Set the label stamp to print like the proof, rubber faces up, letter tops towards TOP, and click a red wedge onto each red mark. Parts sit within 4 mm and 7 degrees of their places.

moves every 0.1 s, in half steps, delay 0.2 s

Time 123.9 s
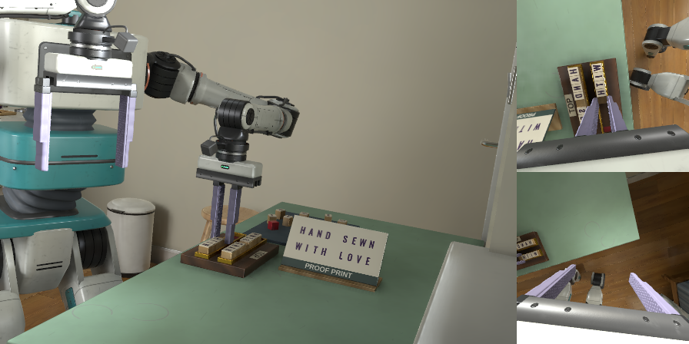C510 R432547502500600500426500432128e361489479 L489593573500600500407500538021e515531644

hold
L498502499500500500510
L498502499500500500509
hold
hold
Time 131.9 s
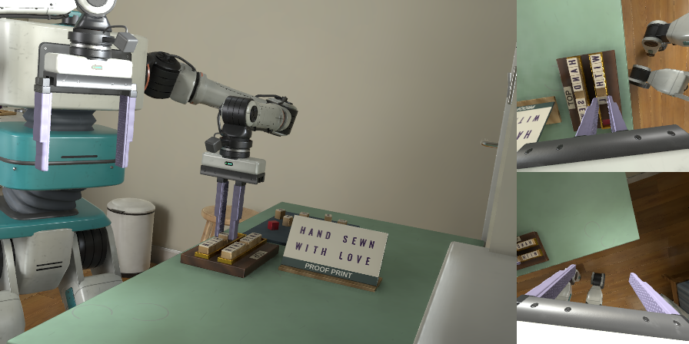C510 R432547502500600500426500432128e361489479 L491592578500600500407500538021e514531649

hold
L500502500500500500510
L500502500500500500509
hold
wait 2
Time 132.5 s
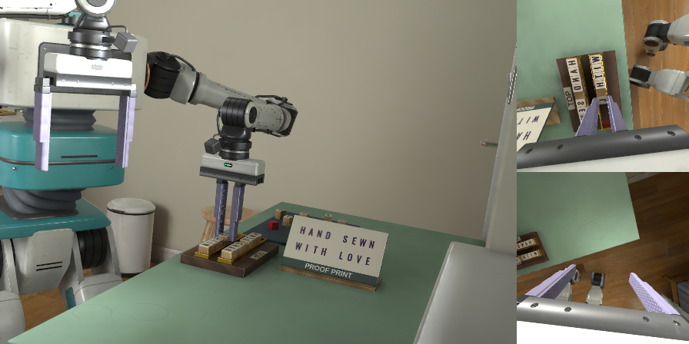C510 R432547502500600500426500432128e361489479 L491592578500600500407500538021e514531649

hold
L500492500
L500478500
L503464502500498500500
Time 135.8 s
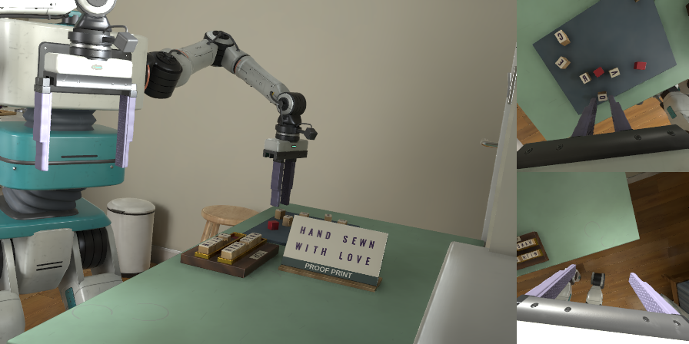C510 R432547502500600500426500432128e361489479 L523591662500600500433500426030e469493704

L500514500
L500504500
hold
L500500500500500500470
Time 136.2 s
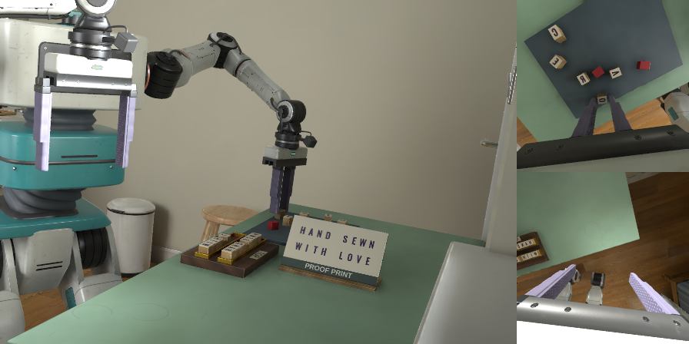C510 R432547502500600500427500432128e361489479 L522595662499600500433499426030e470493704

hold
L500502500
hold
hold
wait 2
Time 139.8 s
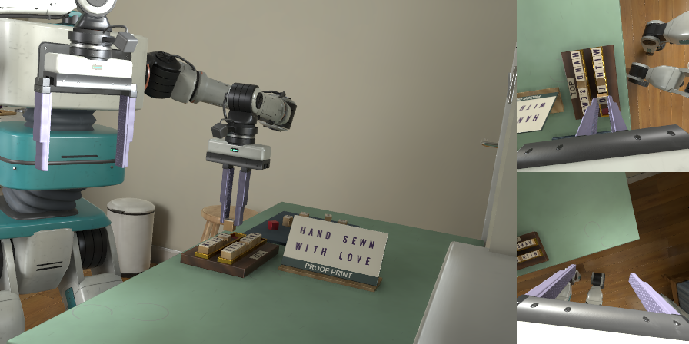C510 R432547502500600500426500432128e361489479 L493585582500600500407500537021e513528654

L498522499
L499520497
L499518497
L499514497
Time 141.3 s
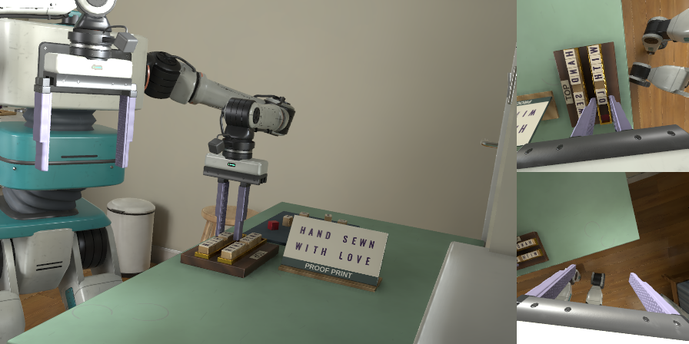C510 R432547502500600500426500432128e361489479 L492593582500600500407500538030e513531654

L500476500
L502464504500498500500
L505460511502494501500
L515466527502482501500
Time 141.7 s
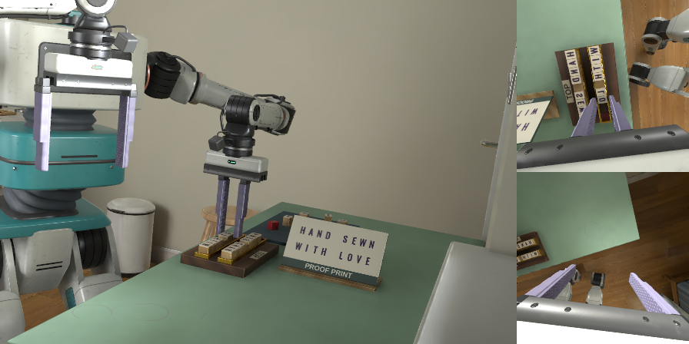C510 R432547502500600500426500432128e361489479 L492590582500600500407500538030e513530654

L529482553500464500500
L541494578500448500500
L549500596500438500500
L555500605500432500500
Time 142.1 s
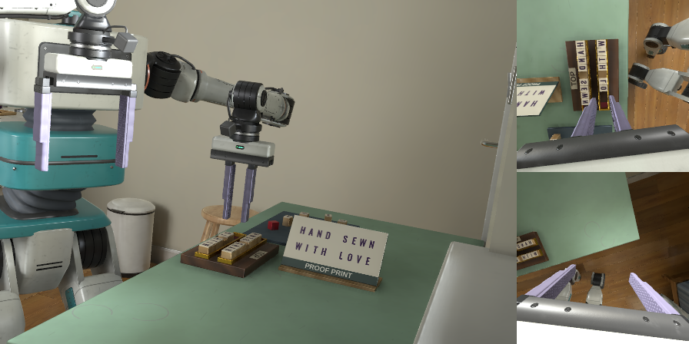C510 R432547502500600500426500432128e361489479 L497583591500600500402500518030e510523667

L556500607500430500500
L557500606500430500500
L556500607502430501500
L556502607503432499500e432448551
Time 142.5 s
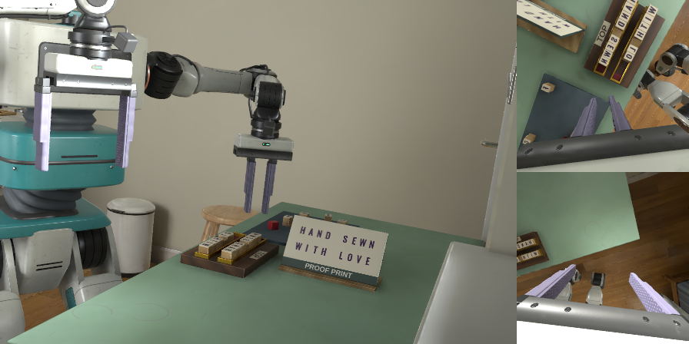C510 R432547502500600500426500432128e361489479 L508583611500600499404499473030e499511685

L557504606501432498500e441464537
L551506592501440498500
L539512572500454500500
L525516548502470501500
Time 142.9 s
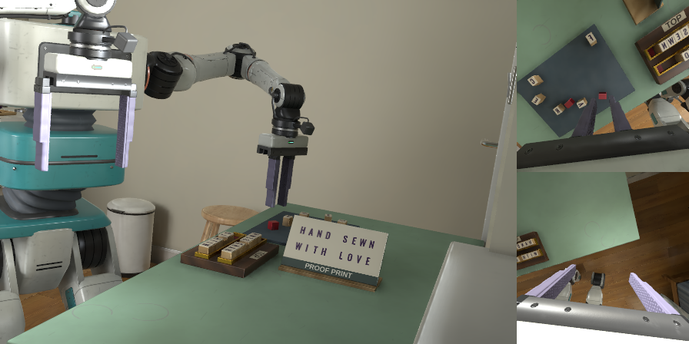C510 R432547502500600500427500432128e361489479 L522584637500600500436499423030e481497699

L512516525503484499500
L504516508
L500514500
L500512500
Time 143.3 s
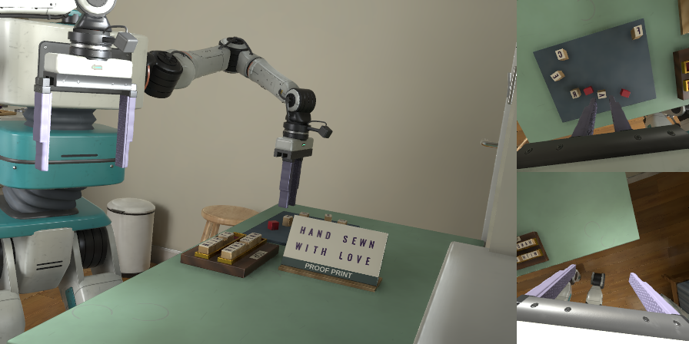C510 R432547502500600500426500432128e361489479 L526587646499600500452500412030e480496699

L500510500
hold
hold
hold
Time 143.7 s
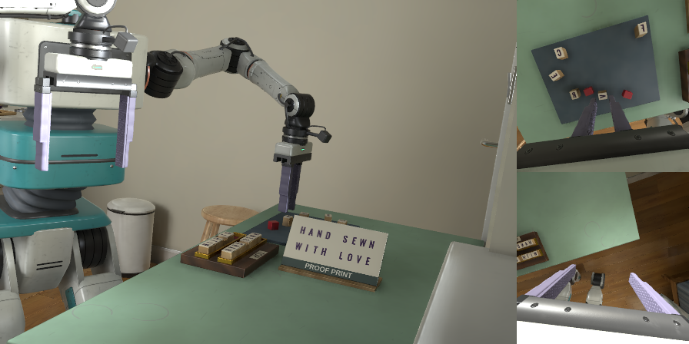C510 R432547502500600500426500432128e361489479 L526590646500600500452500412030e481496699

L498510499500498500500
L499520497
L501524498
L500524500498500499500
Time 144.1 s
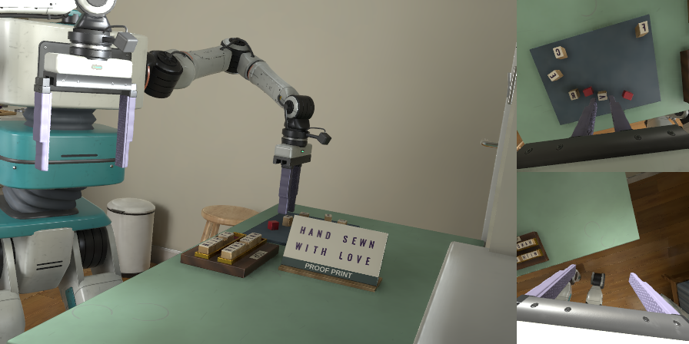C510 R432547502500600500426500432128e361489479 L526592645500600500453500412030e481496698

L500514500
L500504500
hold
L500500500500500500470
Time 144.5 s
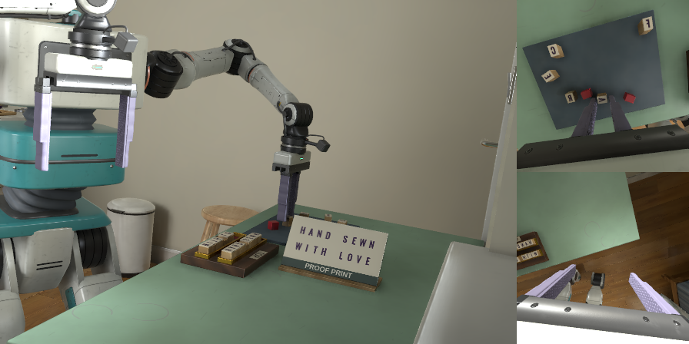C510 R432547502500600500427500432128e361489479 L526595645500600500453500412030e482497698

hold
L500502500
hold
hold
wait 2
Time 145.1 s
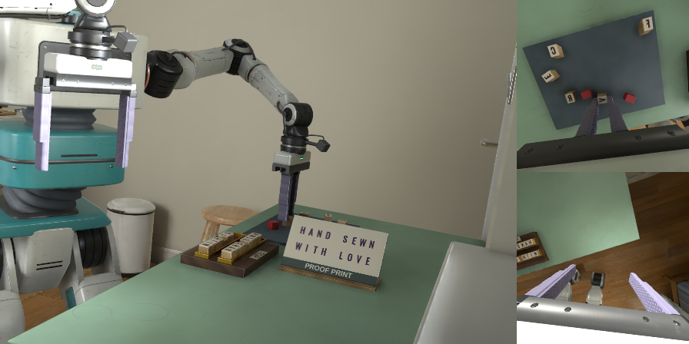C510 R432547502500600500427500432128e361489479 L526595645500600500453500412021e482497698

hold
L500490500
L500476500
L500458500
L498448496500504500500
L489448481502514501500
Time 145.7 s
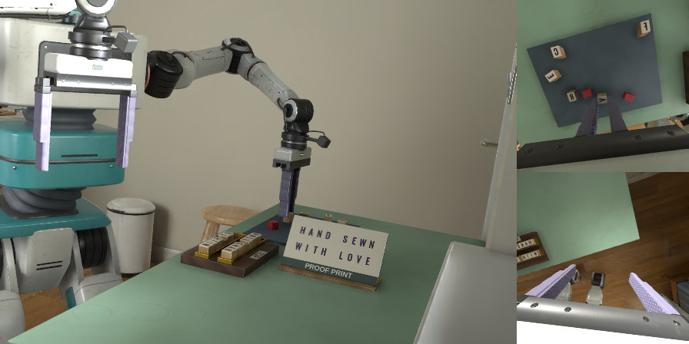C510 R432547502500600500426500432128e361489479 L526590645500600500453500412021e480495699

L478454461502528501500e506512499
L464470432500548500500
L450486409499564502500
L444496397501572503500
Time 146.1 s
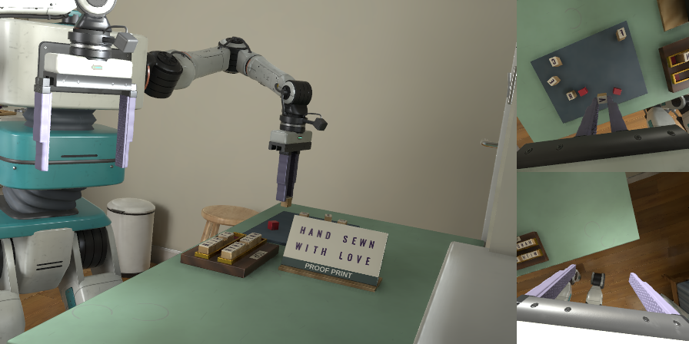C510 R432547502500600500426500432128e361489479 L521580637501600500434500424021e481497699

L443500394500576500500
L443500392498578499500
L443500392499576502500
L443504394499576502500
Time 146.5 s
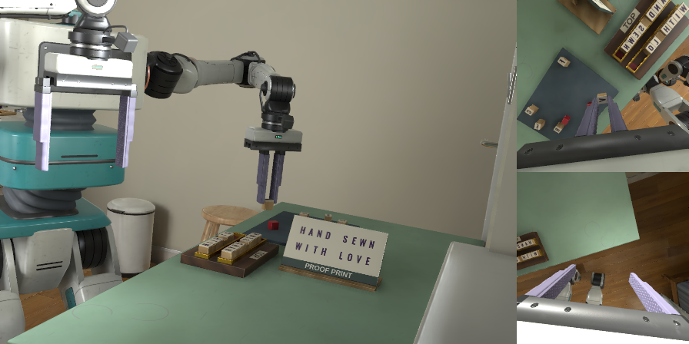C510 R432547502500600500426500432128e361489479 L509580613501600500404501473021e497508687

L445506398499572502500e563568393
L453506415500560500500
L466510436500544500500
L479514464497524501500
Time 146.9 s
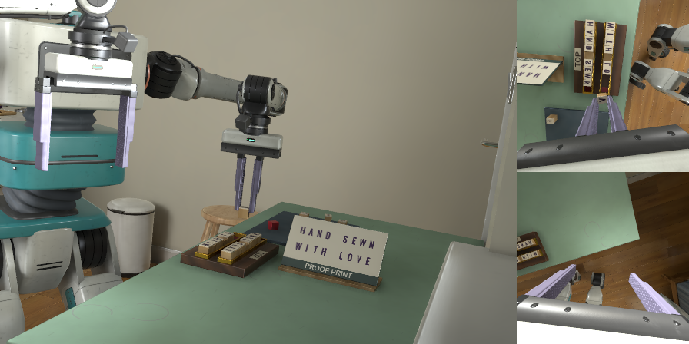C510 R432547502500600500427500432128e361489479 L497580592500600501403500526021e511523665

L491512484497510501500
L498512496
L500512500
L501510503
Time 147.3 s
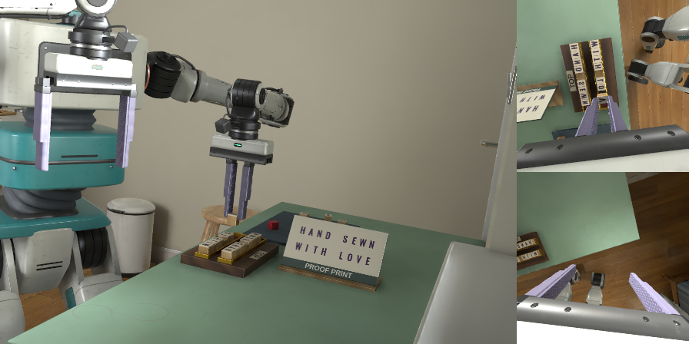C510 R432547502500600500427500432128e361489479 L494583587500600500407500537021e512527659

hold
L500502500
hold
hold
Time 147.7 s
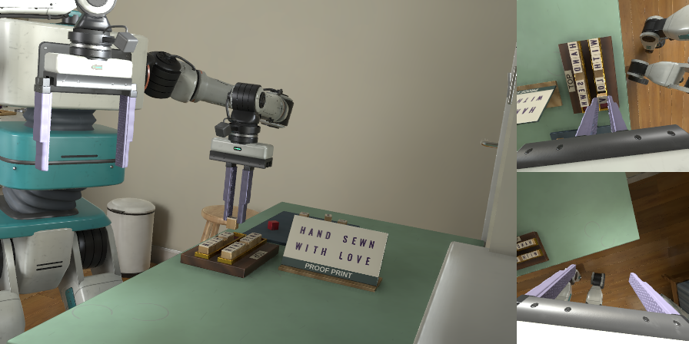C510 R432547502500600500426500432128e361489479 L494585587500600500407500537021e512527660

hold
L501508498
L501518498
L501522498
L498522499
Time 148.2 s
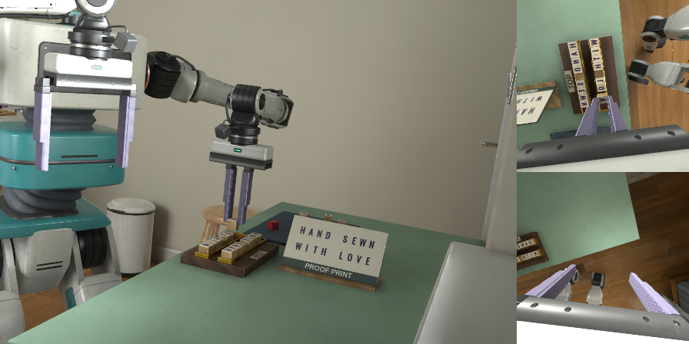C510 R432547502500600500426500432128e361489479 L494587587500600500407500537021e512528660

L498520499
L498518496
L499514497
L499510497
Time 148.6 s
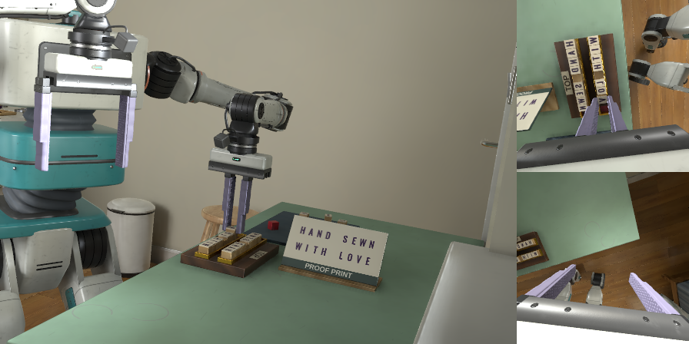C510 R432547502500600500426500432128e361489479 L494591586500600500407500537021e511529659

hold
hold
L498502499500500500510
L498502499500500500509
hold
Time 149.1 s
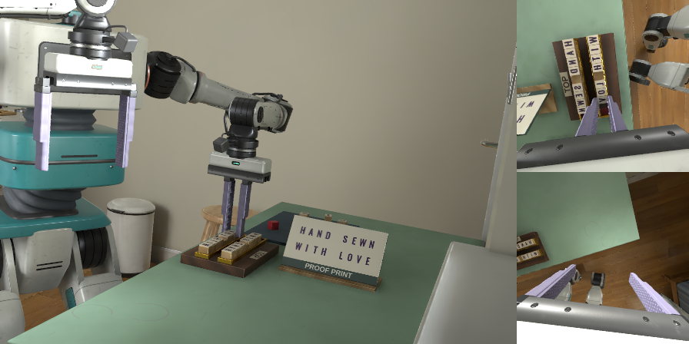C510 R432547502500600500426500432128e361489479 L494592586500600500407500537021e512530659

L500500500
L502496501
L502484501
L502470501
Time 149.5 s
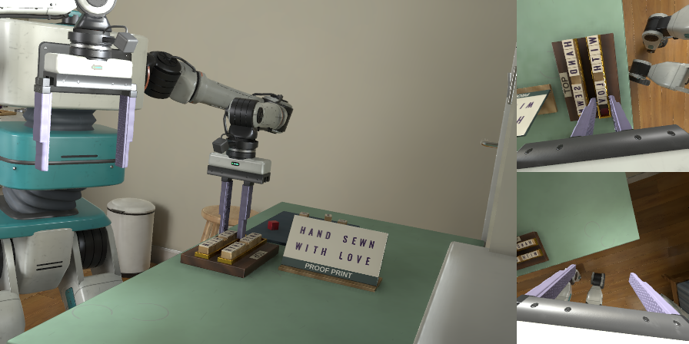C510 R432547502500600500426500432128e361489479 L494592586500600500407500537030e512530659

L506462506500504500500
L513460516500508500500
L534474540500520500500
L556490564500532500500
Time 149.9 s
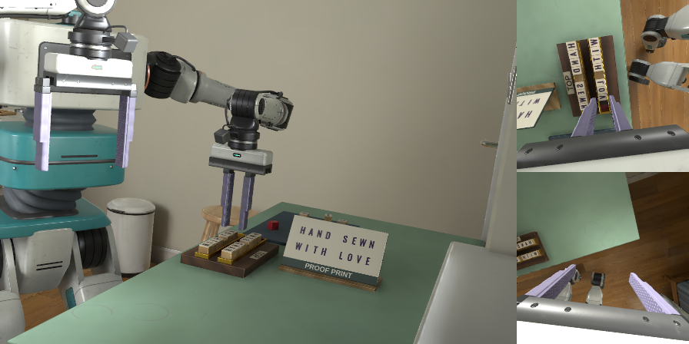C510 R432547502500600500426500432128e361489479 L495586587500600500408500539030e512527661

L573498585502542501500
L583500599502548501500
L587500604500550500500
L588500605500552500500
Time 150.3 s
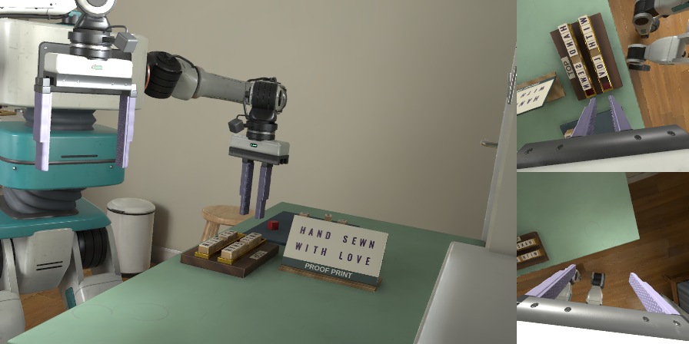C510 R432547502500600500427500432128e361489479 L508583602499600500421500562030e503515680

L589500604501552498500
L589500604501552498500e458464537
L587500604501552498500e469478525
L587500604501552498500e480488515
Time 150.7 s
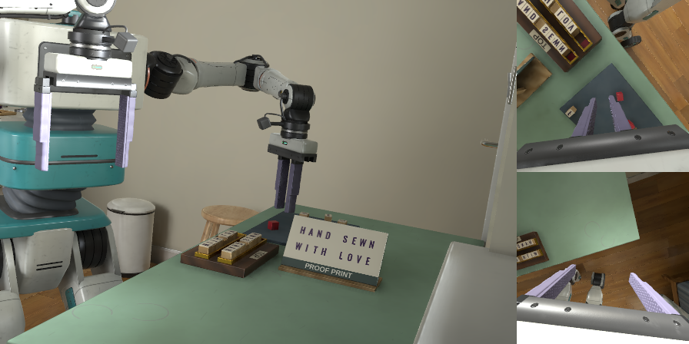C510 R432547502500600500426500432128e361489479 L528583626500600500450500587030e492504692

L588502602501552498500
L584506597501550498500
L568512582501542498500
L550514558503532499500
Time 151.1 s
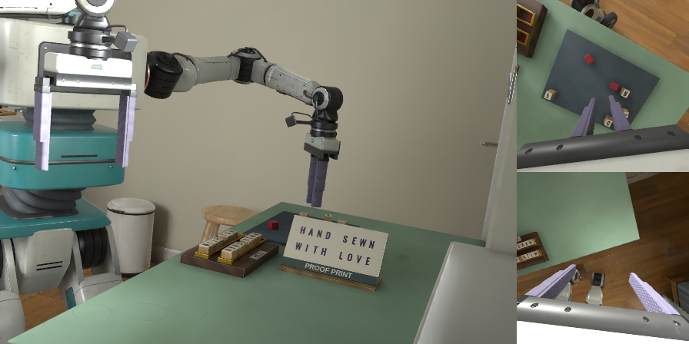C510 R432547502500600500426500432128e361489479 L548583648500600499486501599030e489502694

L529516532503518499500
L512518511501508498500
L503518502
L500514500
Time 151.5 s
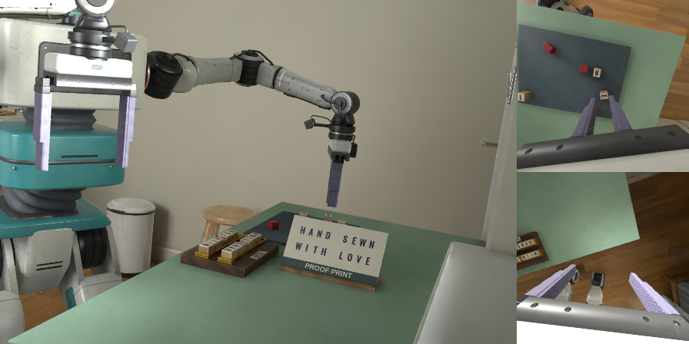C510 R432547502500600500426500432128e361489479 L557586660500600500506500600030e491504692

L500510500
L498508499
hold
hold
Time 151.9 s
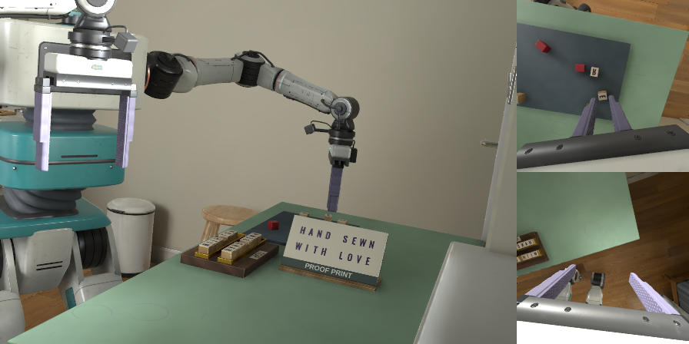C510 R432547502500600500426500432128e361489479 L557589660500600500507500600030e492504692

hold
L500510500
L500520500499502502500
L500524500
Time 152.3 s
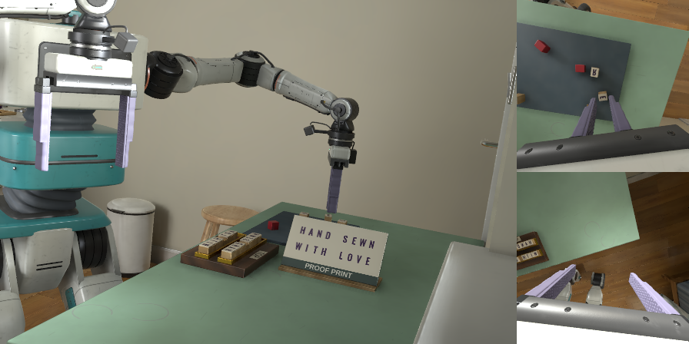C510 R432547502500600500426500432128e361489479 L557590660500600500507500600030e492504692

L500524500
hold
L500504500
hold
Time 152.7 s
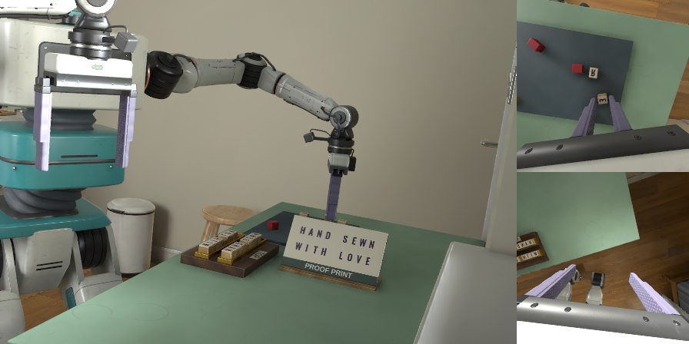C510 R432547502500600500427500432128e361489479 L557595660499600500508500600030e493505691

L500502500500500500470
hold
hold
hold
hold
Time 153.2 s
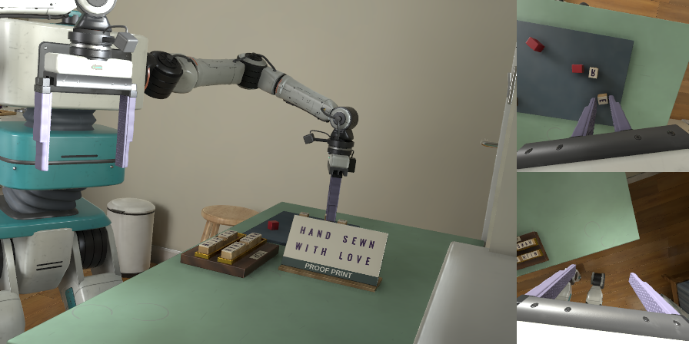C510 R432547502500600500426500432128e361489479 L557595660500600500508500600030e493505691

hold
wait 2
L500488500
L500474500
L498460499
